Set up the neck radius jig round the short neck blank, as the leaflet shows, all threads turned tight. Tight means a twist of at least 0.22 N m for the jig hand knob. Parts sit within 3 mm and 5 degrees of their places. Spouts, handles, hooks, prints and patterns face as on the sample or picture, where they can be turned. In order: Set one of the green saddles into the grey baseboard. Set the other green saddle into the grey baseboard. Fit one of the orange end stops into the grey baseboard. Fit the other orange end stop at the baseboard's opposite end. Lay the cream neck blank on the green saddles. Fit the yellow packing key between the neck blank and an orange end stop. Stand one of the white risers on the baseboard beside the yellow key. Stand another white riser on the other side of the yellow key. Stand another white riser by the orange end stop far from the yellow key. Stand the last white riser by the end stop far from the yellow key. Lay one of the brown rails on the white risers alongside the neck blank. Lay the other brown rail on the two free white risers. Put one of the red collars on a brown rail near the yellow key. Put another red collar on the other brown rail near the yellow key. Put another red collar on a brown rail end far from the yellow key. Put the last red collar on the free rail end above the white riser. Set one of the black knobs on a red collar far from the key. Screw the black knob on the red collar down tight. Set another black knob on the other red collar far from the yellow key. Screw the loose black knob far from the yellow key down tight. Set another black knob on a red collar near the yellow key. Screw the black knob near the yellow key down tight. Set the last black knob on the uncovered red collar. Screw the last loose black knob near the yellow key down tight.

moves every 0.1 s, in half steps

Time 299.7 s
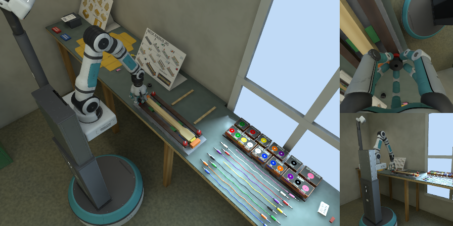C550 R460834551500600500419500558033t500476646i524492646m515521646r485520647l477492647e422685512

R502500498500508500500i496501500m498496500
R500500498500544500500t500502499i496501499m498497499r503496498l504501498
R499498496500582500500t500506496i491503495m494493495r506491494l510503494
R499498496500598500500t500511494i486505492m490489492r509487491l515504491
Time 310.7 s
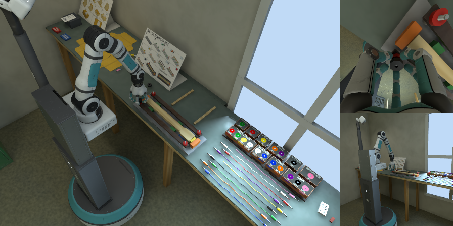C550 R460835551500600499557499418041t500471646i527491646m517523646r484523646l473491647e423685513

R500498498500398500500i502500501l499500500
R499498496500400502500t500499500l499500500
R501498496500400502500r499501500
R502498498502398500500
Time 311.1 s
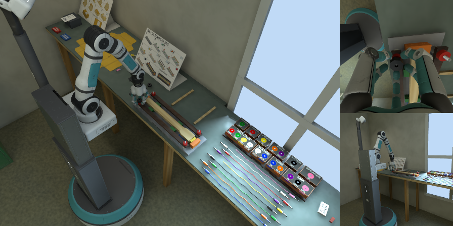C550 R460835551500600500598500481043t500470646i528491646m517524646r483524646l472491647e423685513

R500498498502398500500
R500498498500398500500
R500500498500398500500
R500500498500400500500
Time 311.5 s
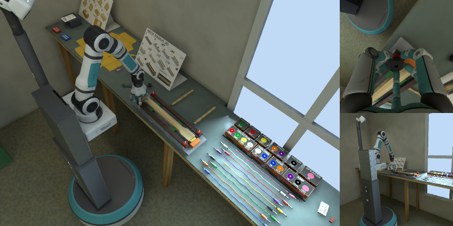C550 R460835551500600500583500556043t500470646i528491646m517524646r482524646l472491647e423685513

R499498496500400500500
R500498498500398500500
R500498498500398500500
R500498498500398500500
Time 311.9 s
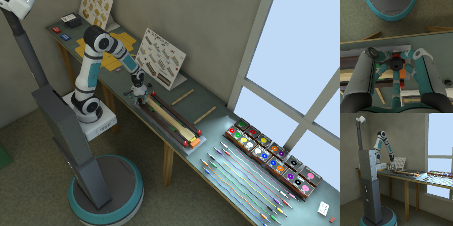C550 R460835551500600500520500598043t500470646i528491646m517524646r482524646l472491647e423685513

R500498498500398500500
R500498498500400500500
R499498496500400500500
R499500496500398500500
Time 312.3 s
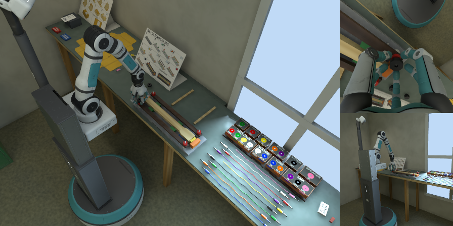C550 R460835551500600500445500584043t500470646i528491646m517524646r482524646l472491647e423685513

R500500498500402500500
R500498498500438500500
R500498498500478500500
hold
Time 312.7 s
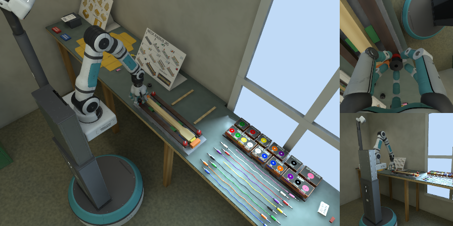C550 R460835551500600499418500557043t500470646i528491646m517524646r482524646l472491647e423685513

hold
Rt500503500i497501500m499498500r501498500l503501500
R499498496502502500500t500504500i496501500m497496500r502497500l505502500
Rt500504500i496501500
R502498498500502500500t500504500i495501500m497496500r503497500l505502500
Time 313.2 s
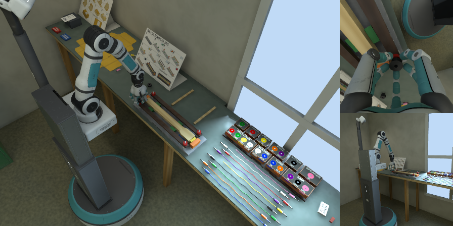C550 R460835551500600500418500558036t500474646i525492646m515521647r484522646l476492647e423685513

Rt500504500i495501500m497496500r503497500l504501500
R500498498500508500500t500504500m498497500r502497500
R499498496500544500500t500501500i499500500m499499500r500499500
R500498498500582500500t500505498i493503496m495493496r504494497l508503496
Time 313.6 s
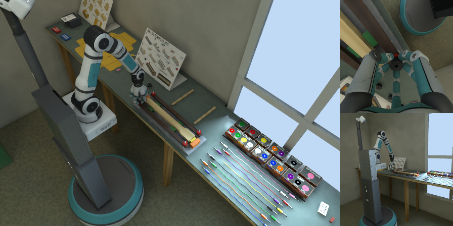C550 R460835551500600500434500576031t500477647i522492647m514519647r486520647l478493647e423685513

R500500498500598500500t500510494i486506491m490488491r508488492l516505491
R500500498500600500500t500512493i482507489m488485489r511485490l519506489
R500498498500600500500t500511494i484506491m490486491r509486491l517505490
R500496498500600500500t500512493i482507489m488484489r511484490l520505488
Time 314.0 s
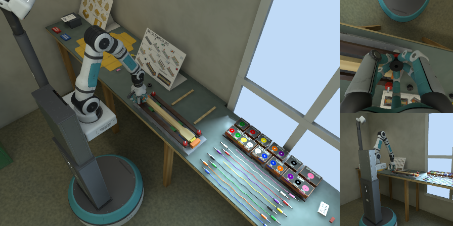C550 R460835551500600500505501600027t500479645i520492645m513517645r487519645l480494646e423686513

R500496498500600500500t500513493i481508488m487483488r511483489l521505487
R500496498502602500500l522505487
R500496498502602500500i480509488
R500496498500600500500
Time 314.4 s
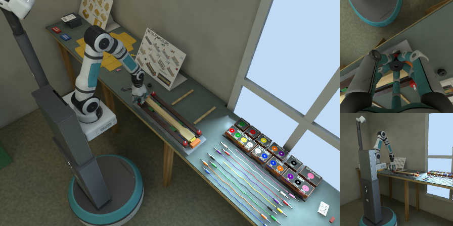C550 R460835551500600500574500568027t500479645i519492645m513517645r487518645l480494646e423686513

R500496498500600500500
R500496498500600500500
R500496498500600500500
R500496498500600500500
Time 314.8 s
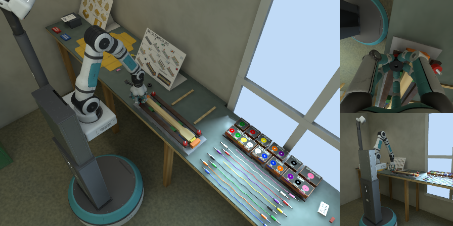C550 R460835551500600500600500498027t500479645i519492645m513517645r487518645l480494646e423686513

R499496496500602500500
R499496496500602500500
R499496496500600500500
R499496496500600500500
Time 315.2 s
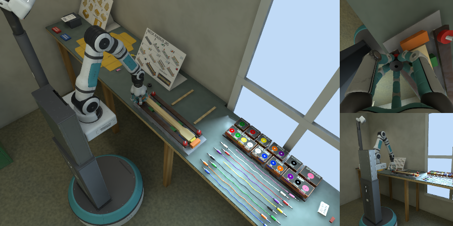C550 R460835551500600500570500428027t500479645i519492645m513517645r487518645l480494646e423686513

R500496498500600500500t500514493i481510488l522504487
R500496498500600498500
R499496496500602498500
R499496496500602500500
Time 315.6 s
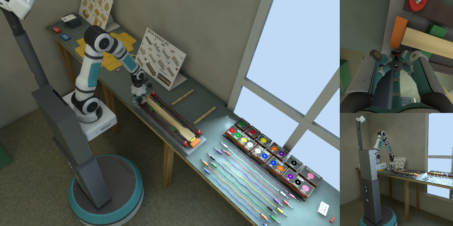C550 R460835551500600500499500400027t500479645i520492645m513517645r487518645l480494646e423686513

R500494498500600500500
R500494498500592500500
R499496496500558500500
hold
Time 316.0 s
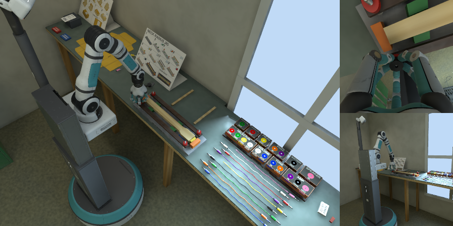C550 R460835551500600500448500415027t500479645i520492645m512517645r487518645l480494646e423686513

Rt500509495i488508493m491489493r507489493l515503492
R500494498500500500500t500510494i485508491m490487491r509487491l518503490
Rt500509495i488508493m491489493r508489493l516503492
Rt500507496i489506494m493491494r506490494l513502493
Rt500503499i496502498m498497498r502497498l504501498
Rt500500501i501500500m500501500r499500500l499500500
R499496496502498500500t500499500
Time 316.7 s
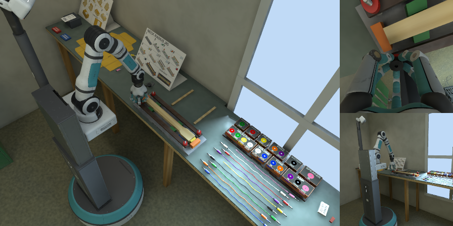C550 R460835551500600500448500415030t500477646i521492646m513518646r486520646l478493646e423686513

R499496496500490500500i501500500m500501500r500501500
R500496498500456500500t500499499l500500499
R500498498500418500500t500498499i502499499m502502499r499503499l498499499
R499498496500400500500t500495500i505499500m504504500r497504500l494498500
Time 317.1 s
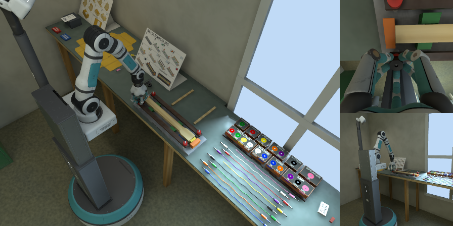C550 R460835551500600500489500401033t500475645i522492645m514520646r486521645l477492646e423685513

R499500496500396500500t500495501i506499501m505505500r497504501l493498501
R500500498500396500500t500496501m503504501r498502501
R500498498500398500500r499501501l498499501
R500498498500398500500
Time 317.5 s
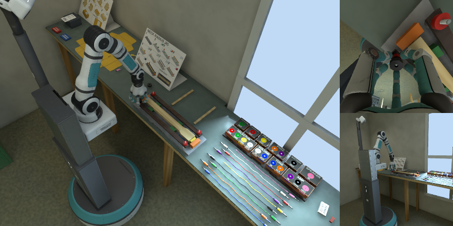C550 R460835551500600500563499422043t500471646i527491647m517524646r483524646l471491647e423685513

R500498498500398502500i501500500
R500498498500396502500
R501498496500396500500
R499498496500398500500
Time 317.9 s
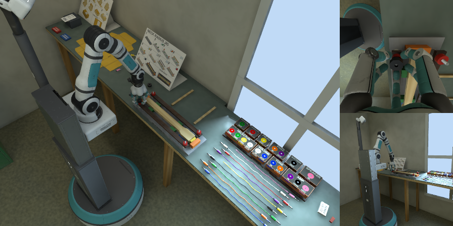C550 R460835551500600500600500490043t500471646i528491647m518524646r483524646l471490647e423685513

R500498498500398500500
R500498498500396500500
R500500498500396500500
R500500498500398500500
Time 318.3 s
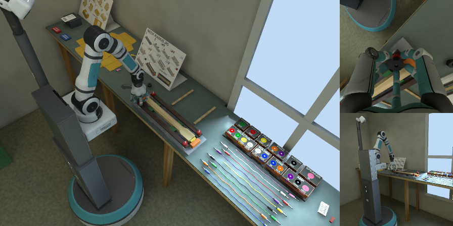C550 R460835551500600500583500556043t500471646i528491647m518524646r483524646l471490647e423685513

R500498498500398502500
R499498496500398502500
R499498496500398500500
R500498498500396500500
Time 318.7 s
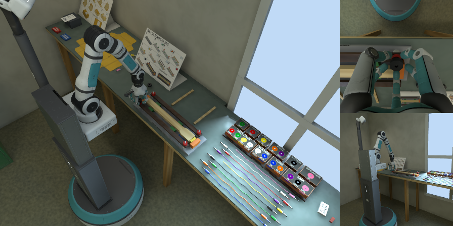C550 R460835551500600500519500598043t500471646i528491647m518524646r483524646l471490647e423685513

R500498498500396500500
R500498498500398500500
R500498498502398500500
R500498498502396500500
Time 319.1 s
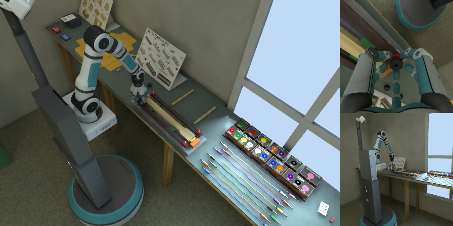C550 R460835551500600500435500576043t500471646i528491647m518524646r483524646l471490647e423685513

R499500496500396500500
R502498498500398500500
R502498498500404500500
R500498498500440500500
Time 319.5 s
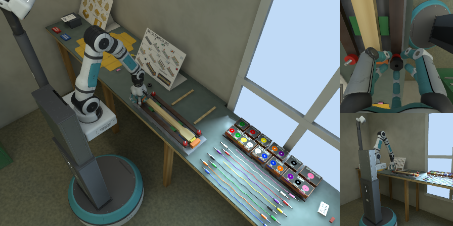C550 R460835551500600500401500513043t500471646i528491647m518524646r483524646l471490647e423685513

hold
hold
hold
Rt500503500i497501500m498497500r502497500l504502500
Rt500506500i493502500m496495500r504495500l506502500
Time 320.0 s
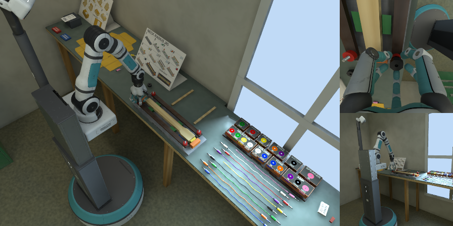C550 R460835551500600500401500510041t500472646i527491647m517523647r484523646l473491647e423685513

Rt500510500m494492500r505492500
R499498496500502500500t500504500m497496500r503496500l506502499
Rt500505500i495502500m497496500r503496500l506502499
R500500498500508500500t500505497i493503496m496494496r504494496l508503496
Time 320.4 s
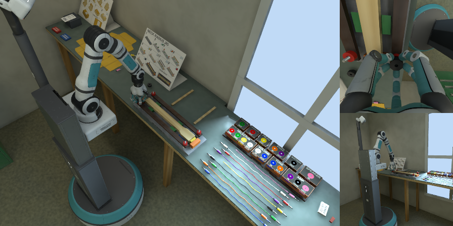C550 R460835551500600500401500512029t500478647i522493647m514519647r487518647l478493647e423685513

R500500498500544500500t500514493i481506489m488483489r511484489l519506489
R499500496500582500500t500515491i478507487m486481486r513482487l522507487
R499498496500598500500
R499496496500600500500t500517490i476508485m484480484r514480485l524508485
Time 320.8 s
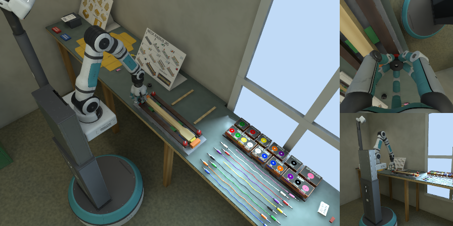C550 R460835551500600500425500567026t500479646i520494646m513517646r488517646l480493646e423686513

R500496498500602500500t500520487i473509481m481477480r516476481l528509481
R500496498500602500500t500521486i471509479m480475478r518475479l530510479
R500496498500600500500t500522486i470509479r518475479
R500496498500600498500i469509478m480474477r519474478l530511478
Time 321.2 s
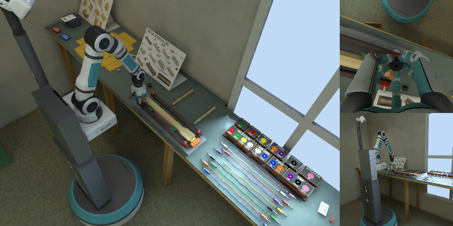C550 R460835551500600500484500599026t500480645i520494645m513517646r488517645l480493646e423686513

R500496498500602498500t500522486i469509477m479474476r519474477l531511477
R500496498502602500500r519473477
R500496498502602500500t500523486
R500496498500600500500
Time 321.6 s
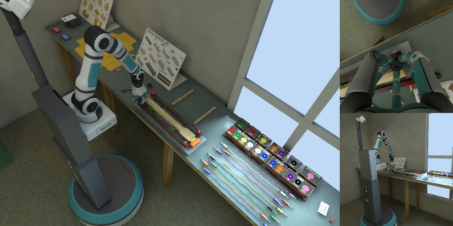C550 R460835551500600500566500575025t500480645i520494645m513517645r488517645l480493646e423686513

R500496498500600500500
R500494498500602500500
R500494498500602500500
R500496498502600500500l530512478
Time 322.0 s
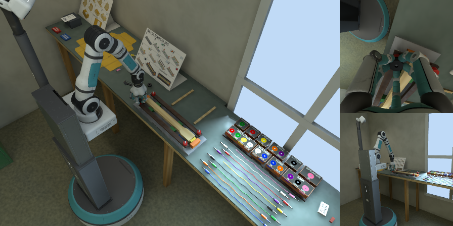C550 R460835551500600499600500508025t500480645i520494645m513517645r488517645l480493646e423686513

R500494498502600500500
R500494498500602500500
R502496498500602500500
R502494498500602500500
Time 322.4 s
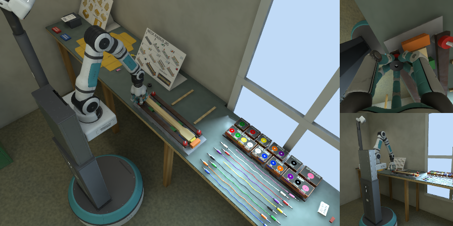C550 R460835551500600500577500436026t500480645i520493645m514517645r489517645l480494646e423686513

R500494498502602500500
R500494498502602500500m476475476l531510477
R502494498500602500500
R502494498500594500500m474477476r516471477l531507478
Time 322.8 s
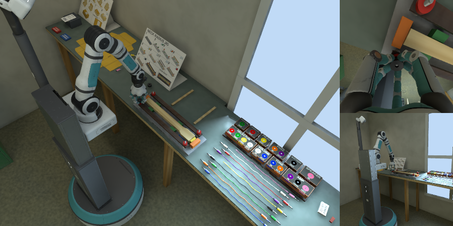C550 R460835551500600500512500401026t500480645i519491645m517515646r492519645l480497645e423686513

R502494498500560498500
Ri470514477m470479476r512470478l530503479
Rt501523485i471516477r510469478l530501479
Rt501523485i471517478m469480476l530500480
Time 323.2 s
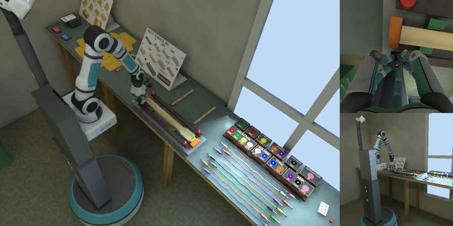C550 R460835551500600500495500400027t500479645i519490645m517515646r493519645l481498645e423686513

Rt501518490i477513485m477481482r511477484l524500486
Rt500506497i492505496m491494496r503491496l509501496
Rt500499500i500499500m501499500r500501500l500501500
Rm501500500l499501500
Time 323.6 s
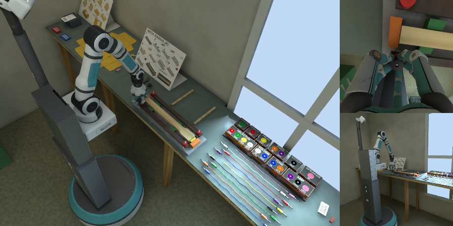C550 R460835551500600500495500400030t500477646i520489646m519516646r492521646l479498646e423685513

Ri500500499m500500499r500500499l500500499
Rt500500499i501500499m500501499r500500499l501499499
Rt500498499i503500499m501503499r499501499l499499498
Rt500494500i506500500m502506500r495504500l495496499
Rt500493501i506501501m500506501r492504501l494494500
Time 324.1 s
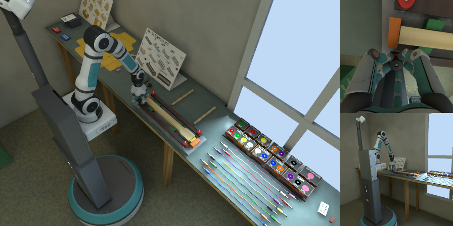C550 R460835551500600500494500400035t500475645i523489645m519518645r491523645l476496645e423685513

Rt500495501i505501501m499505501r492502501
R499496496i503501501m498503501
R499480496l499499501
R498460500m499501500
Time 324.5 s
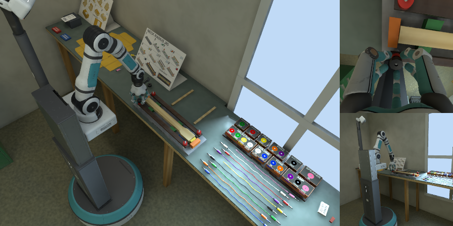C550 R461833551500600500494500400044t500470646i527490646m518523647r483525646l471491646e421685512

R490448524500494502500i501500500
R483444552500486502500
R477460575500478500500m500501500
R474480592500472500500
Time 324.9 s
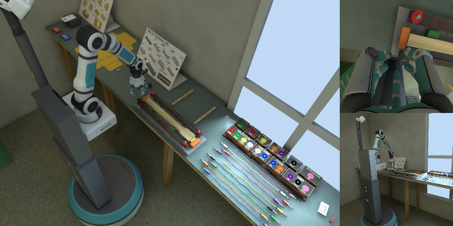C550 R457822562500600500504500400044t500470646i528490646m518524646r483525646l471491647e416683510

R473494598500470500500
R471498599500468502500
R471498599502464502500
R471498597502462500500
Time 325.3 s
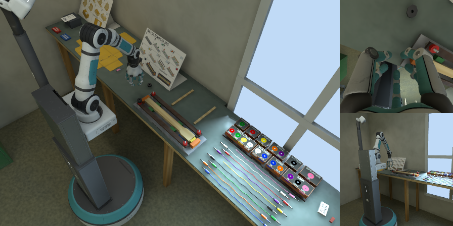C550 R451822585500600499529499404044t500470646i528490646m518524647r483525646l471491647e416687522

R471498597502460500500
R473498596502460502500
R473498596502462502500
R471498597502462500500
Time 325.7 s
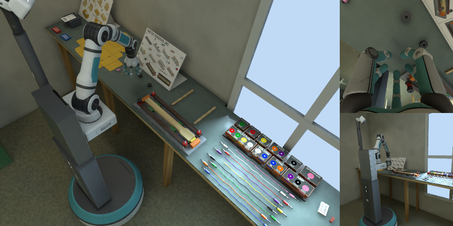C550 R445822607500600499557500418044t500470646i528490646m518524647r483525646l471491647e416694534

R471498599502462500500
R471498599500464502500
R471498597500466502500
R471498597502468500500
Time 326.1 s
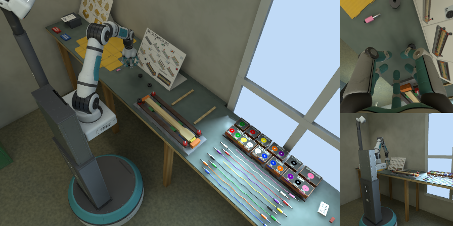C550 R438822630500600499577500437044t500470646i528490646m518524647r483525646l471491647e415704548

R473500596502472500500
R472506594502478500500
R474526590502486500500
R478546579
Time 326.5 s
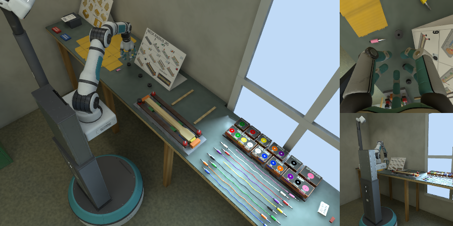C550 R433825652500600499587499451044t500470646i528490646m518524647r483525646l471491647e413720561

R484566556502498502500
R490576532
R496566513
R498544502
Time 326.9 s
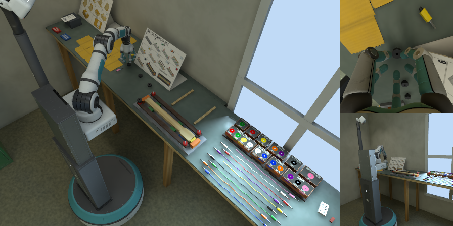C550 R430840661500600499588500452044t500470646i528490646m518524647r483525646l471491647e413736569

R500520498
hold
hold
hold
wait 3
